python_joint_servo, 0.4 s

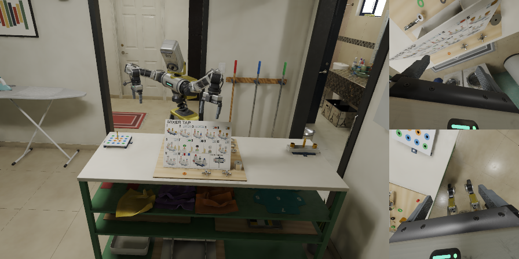R joints 108 13 -88 90 108 -96 79, 403 9 263, 0 0 -100, 0 -100 0, 110. L joints 14 126 -32 55 133 -88 146, 253 696 354, 21 4 -98, -20 98 0, 110. Torso joints 447. Base. Camera 1147 1751 927, -54 -72 -44, -81 59 3
right.servo_j([1.893, 0.220, -1.530, 1.571, 1.887, -1.678, 1.377])
right.gripper.move(0.110)
left.servo_j([0.239, 2.192, -0.557, 0.961, 2.326, -1.543, 2.540])
left.gripper.move(0.110)
torso.move(0.447)
base.move(0.000, 0.000, 0.000)

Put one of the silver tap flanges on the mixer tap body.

right.servo_j([1.893, 0.218, -1.530, 1.570, 1.887, -1.678, 1.378])
left.servo_j([0.279, 2.177, -0.596, 1.011, 2.309, -1.503, 2.556])
left.gripper.move(0.070)
